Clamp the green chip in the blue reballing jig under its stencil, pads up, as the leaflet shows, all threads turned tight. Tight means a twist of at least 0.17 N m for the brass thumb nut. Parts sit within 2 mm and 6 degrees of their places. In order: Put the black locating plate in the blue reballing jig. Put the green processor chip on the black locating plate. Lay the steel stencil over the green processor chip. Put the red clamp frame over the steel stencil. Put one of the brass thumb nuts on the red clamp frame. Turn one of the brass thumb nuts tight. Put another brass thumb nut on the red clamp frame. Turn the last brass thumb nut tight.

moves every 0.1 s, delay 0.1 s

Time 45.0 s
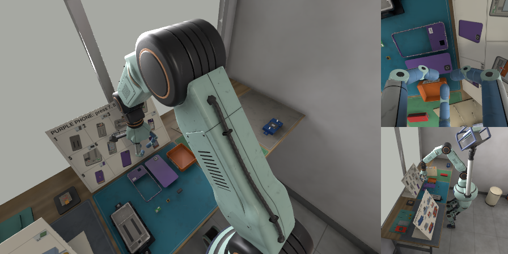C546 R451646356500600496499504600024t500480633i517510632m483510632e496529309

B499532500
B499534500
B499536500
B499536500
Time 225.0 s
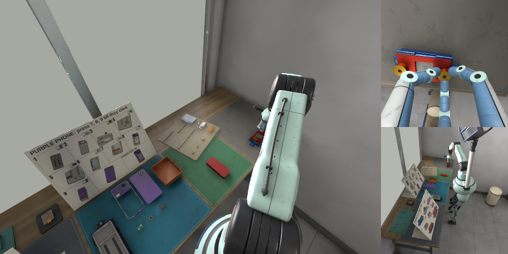C546 R605679415500600499597500525018t500484646i515508645m485509646e571572350

R500500499500558500500
R500500499500558500500
R500500499500557500500
R500500499500558500500
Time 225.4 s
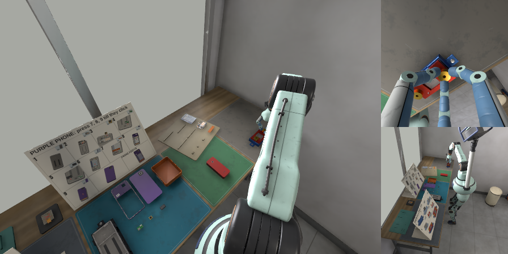C546 R606679416499600499582500442018t500483646i515508645m485508646e571573350

R500500499500559499500i478493488
R499500499500559499500
R499500499500558500500
R499500499500554500500
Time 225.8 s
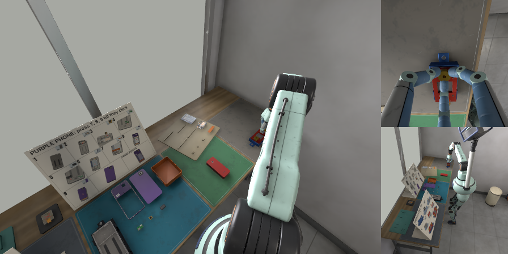C546 R606679415499600500508500400018t500483646i514509645m485508646e571572350

R499500500500534500500
R499500500500512500500
hold
hold
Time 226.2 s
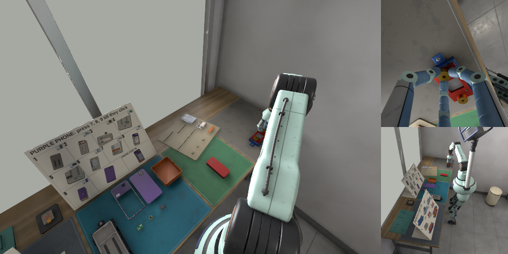C546 R606679415499600500467500406018t500483646i514509645m485508646e571572350

R499499500500499500500t500512494i484494492m517489490
R499499500500497500500t500504498i494498497m506496497
R499499500500493500500t500499500i501501500m499500500
R499499500500486500500t500497500i503502500m497502500
R499499500500469500500t500495500i504502500m496503500
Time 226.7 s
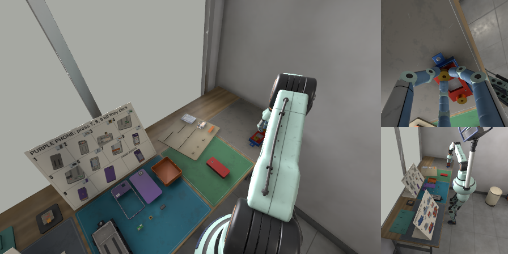C546 R606679415499600500471500404020t500482646i515509646m484508646e571572350

R500500500500453500500t500494500i506503500m495504500
R500500500500445500500t500495500
R500500500500444500500
R500500500500446500500t500499500i502500501m499501500
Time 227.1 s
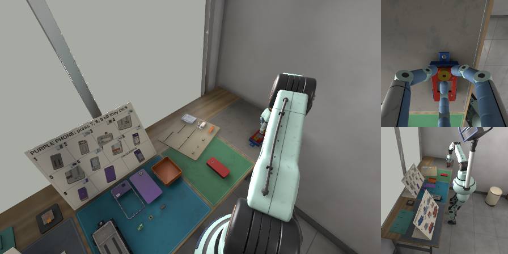C546 R606679415499600500532500405032t500476646i520512646m479511647e571572350

R500500500500446501500
R500500500500446501500
R500500500500444500500
R500500500500446500500
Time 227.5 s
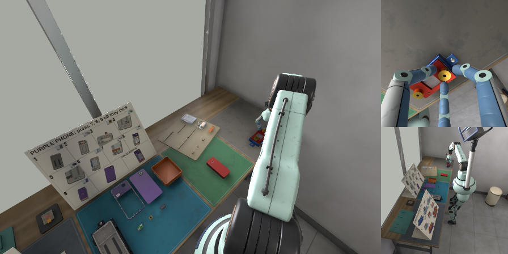C546 R606679415499600499595500469035t500474646i522513647m478512647e571572350

R500500500500444500500
R500500500500444500500
R500500500500446500500
R500500500500446500500
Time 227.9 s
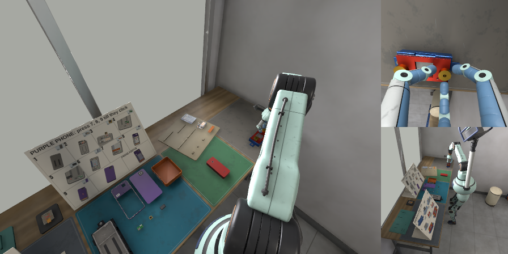C546 R606679415500600499591500541035t500474646i522512647m478512647e571572350

R500500500500444500500
R500500500499444500500
R500500500499446500500
R500500500500445500500
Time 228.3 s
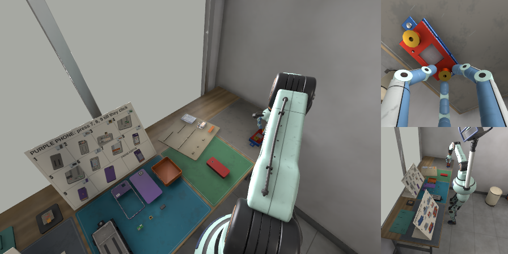C546 R606679415501600500532500595035t500474646i522512647m478512647e571571350

R500500500500445500500
R500500500500445500500
R500500500500445500500
R500500500500446500500
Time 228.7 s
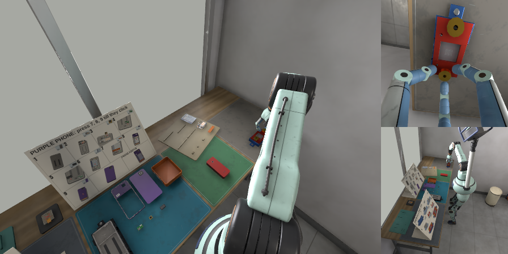C546 R606679415501600501442500582035t500474646i522512647m478512647e571571350

R500500500500445500500
R500500500500444500500
R500500500500445500500
R500500500500445500500
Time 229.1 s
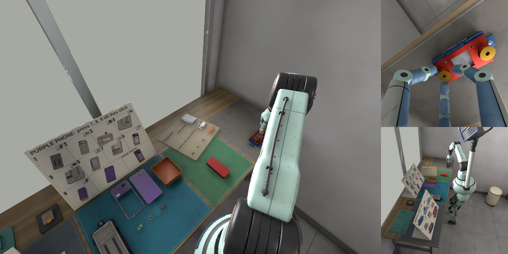C546 R606679415500600501403500523035t500474646i522512647m478512647e571571350

R500500500500445500500
R500500500500444500500
R500500500500449500500
R500500500500469500500
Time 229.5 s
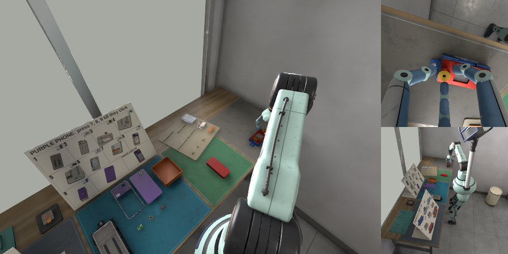C546 R606679415499600501418500443035t500474646i522512647m478512647e571571350

R500500500500489500500
hold
hold
Rt500505500i495498500m504498500
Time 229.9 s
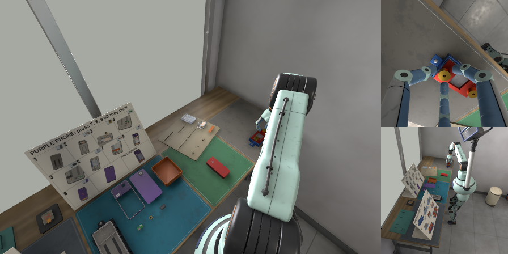C546 R606679415499600501437500422035t500474646i522512647m478512647e571572350

R500501500500501500500t500510500
R500501500500503500500t500504500i495497500m504498500
R500500500500506500500t500504500i495497500m504498500
R500500499500514500500t500499500i496497500m504498500
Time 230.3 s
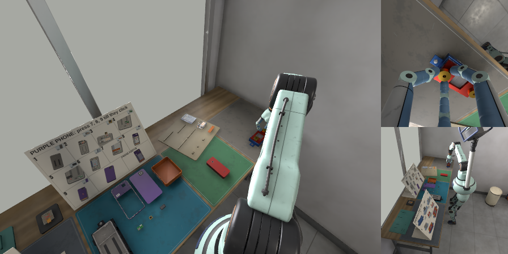C546 R606679415499600501433500425024t500480646i517510647m482510647e571572350

R500500499500524500500t500502499i497498498m503498498
R500500500500539500500t500511495i486492492m513492493
R500500500500552500500t500521489i477488484m522487485
R500500500500557500500t500523487i473487481m525484482
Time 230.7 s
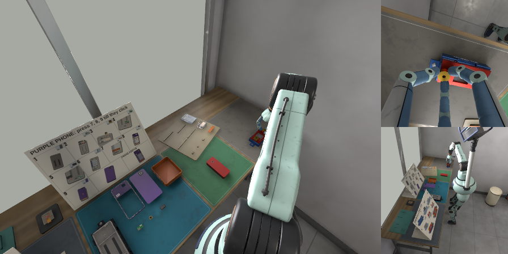C546 R606679415499600501407500462019t500482646i515507646m485509646e571571350

R500499501500557500500m525484482
R500499501500558500500m525483482
R500499501500558500500i473488481m525482481
R500499500500557500500i472488481
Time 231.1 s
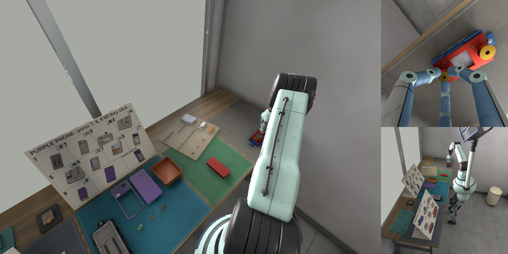C546 R606680415500600501412500547017t500484645i515506645m486510645e571571350

R500499500500557500500t500521488
R500499500500559500500i472489481m525481480
R501499500500559500500
R501499500500557500500
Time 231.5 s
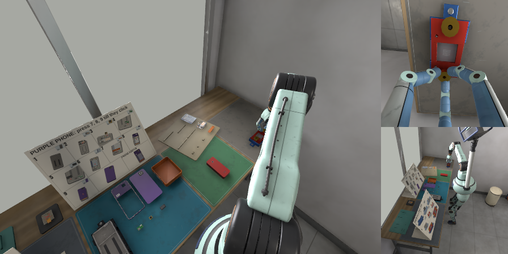C546 R605680415501600501478500598017t500484645i514506645m486510645e571571350

R501499500500559500500
R501499500500558500500
R501499500500558500500i471490481m524480481
R501499499500559500500
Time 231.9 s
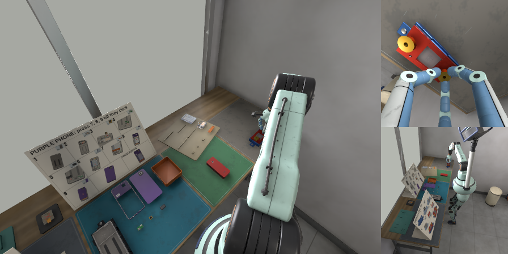C546 R605680415501600500561500579017t500484645i514506645m486510645e571572350

R501499499500558500500
R501499499500558500500
R501499498500559500500
R501499498500558500500
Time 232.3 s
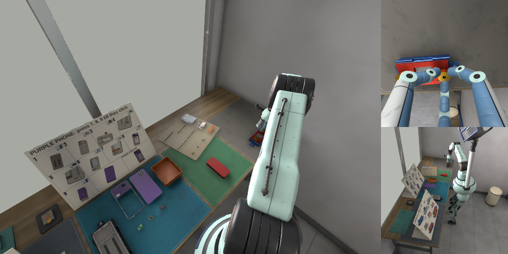C546 R606680416500600499600500503017t500484645i514507645m485509645e571573350

R500499498500557500500
R500499498500559500500
R500499498500559500500
R500499498500558500500
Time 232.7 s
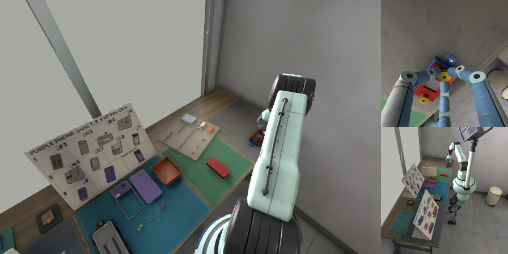C546 R606680415499600500559500419017t500484645i514507645m485509645e571573350

R499499498500558500500
R499499499500558500500
R499499499500555500500
R499499499500535500500i472490482m525480480
